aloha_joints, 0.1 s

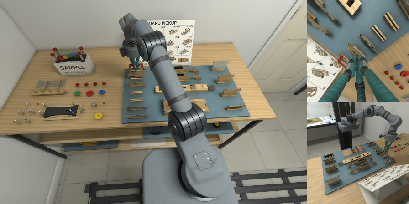R joints -15 -8 58 49 -25 81 -87, 691 235 121, 8 0 -100, -100 4 -8, 9. Torso joints 774. Base. Camera 10 166 774, 54 -3 -84, -6 -100 0
[-0.258, -0.145, 1.019, 0.855, -0.437, 1.418, -1.524, 0.07, 0.774, 0.000, 0.000, 0.000]

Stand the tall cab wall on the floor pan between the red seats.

[-0.269, -0.082, 0.839, 1.177, -0.376, 1.251, -1.356, 0.06, 0.774, 0.000, 0.000, 0.000]
